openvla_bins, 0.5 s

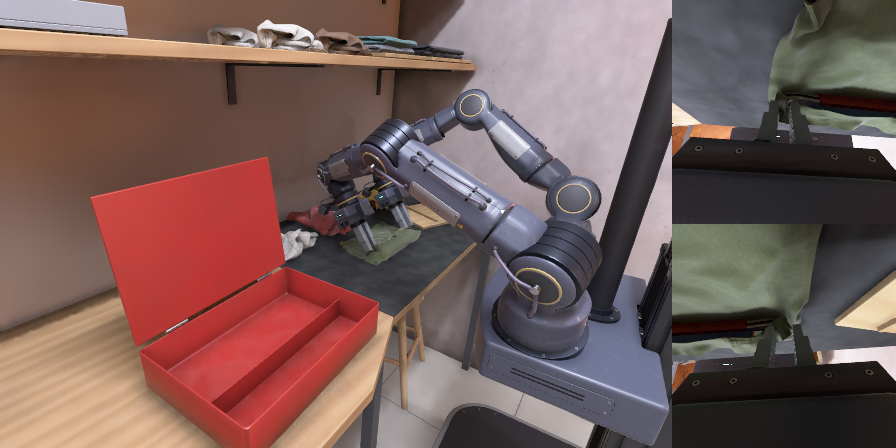R 214 0 1163, 44 90 -1, 61 -29 74, 20. L 90 58 1011, 44 90 -1, 60 -29 74, 13. Base. Camera 471, 2 -93 -38

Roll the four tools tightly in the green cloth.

129 122 133 128 128 128 46 122 125 125 128 128 128 46 128 128 128
